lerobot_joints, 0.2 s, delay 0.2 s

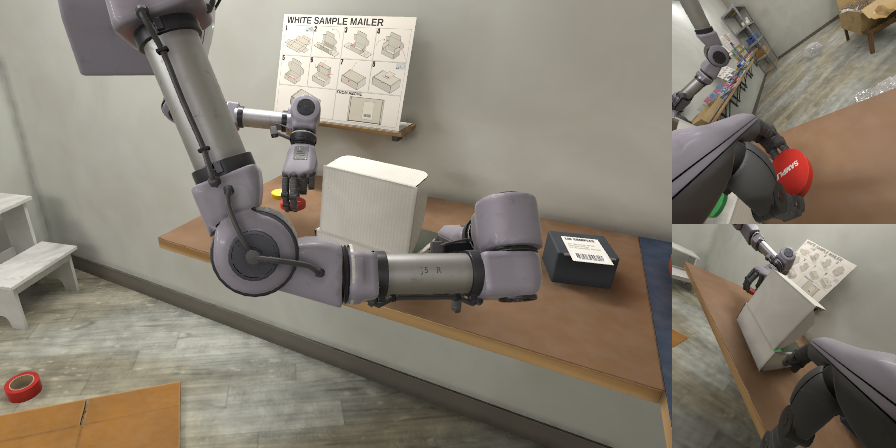R joints 12 20 75 -112 89 89, 447 -193 941, 2 20 -98, 9 97 20, 96, tips 15 -12 123, 26 106 124, 5 106 125, -11 40 66, -27 38 60. L joints -20 34 108 -111 90 82, 228 234 922, 0 -1 -100, 28 96 0, 55, tips 15 -11 124, 24 -81 125, 5 -80 125, -12 -42 56, -28 -40 51. Torso joints 587. Base. Camera 142 -815 1350, 16 89 -42, 98 -17 2
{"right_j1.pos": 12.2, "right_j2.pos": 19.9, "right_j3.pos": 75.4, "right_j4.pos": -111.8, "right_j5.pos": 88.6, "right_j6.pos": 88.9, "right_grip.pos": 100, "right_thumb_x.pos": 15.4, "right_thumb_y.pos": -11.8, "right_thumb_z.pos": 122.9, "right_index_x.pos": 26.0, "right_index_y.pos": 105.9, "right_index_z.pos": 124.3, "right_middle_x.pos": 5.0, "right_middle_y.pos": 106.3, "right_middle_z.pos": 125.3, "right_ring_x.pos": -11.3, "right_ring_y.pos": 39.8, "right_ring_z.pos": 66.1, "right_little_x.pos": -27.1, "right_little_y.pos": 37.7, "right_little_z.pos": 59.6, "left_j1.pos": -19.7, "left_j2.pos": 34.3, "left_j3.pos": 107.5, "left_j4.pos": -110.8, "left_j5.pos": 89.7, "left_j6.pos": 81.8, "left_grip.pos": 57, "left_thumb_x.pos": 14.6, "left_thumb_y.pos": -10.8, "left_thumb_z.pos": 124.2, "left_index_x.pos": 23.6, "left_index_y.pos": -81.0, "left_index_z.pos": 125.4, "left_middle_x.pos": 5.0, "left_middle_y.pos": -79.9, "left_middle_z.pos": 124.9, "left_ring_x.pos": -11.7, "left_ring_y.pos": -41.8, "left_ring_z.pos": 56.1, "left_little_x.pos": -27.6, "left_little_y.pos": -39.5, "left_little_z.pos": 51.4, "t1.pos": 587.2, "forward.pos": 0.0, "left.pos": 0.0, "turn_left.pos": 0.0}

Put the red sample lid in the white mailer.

{"right_j1.pos": 12.3, "right_j2.pos": 19.9, "right_j3.pos": 75.3, "right_j4.pos": -111.7, "right_j5.pos": 88.7, "right_j6.pos": 88.9, "right_grip.pos": 100, "right_thumb_x.pos": 15.5, "right_thumb_y.pos": -11.9, "right_thumb_z.pos": 122.9, "right_index_x.pos": 26.0, "right_index_y.pos": 105.2, "right_index_z.pos": 124.2, "right_middle_x.pos": 5.0, "right_middle_y.pos": 106.3, "right_middle_z.pos": 124.9, "right_ring_x.pos": -11.2, "right_ring_y.pos": 39.9, "right_ring_z.pos": 66.1, "right_little_x.pos": -26.8, "right_little_y.pos": 37.8, "right_little_z.pos": 59.6, "left_j1.pos": -0.4, "left_j2.pos": 25.0, "left_j3.pos": 93.4, "left_j4.pos": -119.0, "left_j5.pos": 101.1, "left_j6.pos": 79.2, "left_grip.pos": 42, "left_thumb_x.pos": 16.0, "left_thumb_y.pos": -31.2, "left_thumb_z.pos": 121.4, "left_index_x.pos": 22.7, "left_index_y.pos": -68.8, "left_index_z.pos": 124.1, "left_middle_x.pos": 5.0, "left_middle_y.pos": -69.8, "left_middle_z.pos": 122.9, "left_ring_x.pos": -11.4, "left_ring_y.pos": -41.1, "left_ring_z.pos": 56.4, "left_little_x.pos": -27.4, "left_little_y.pos": -39.6, "left_little_z.pos": 51.3, "t1.pos": 587.2, "forward.pos": 0.0, "left.pos": 0.0, "turn_left.pos": 0.0}
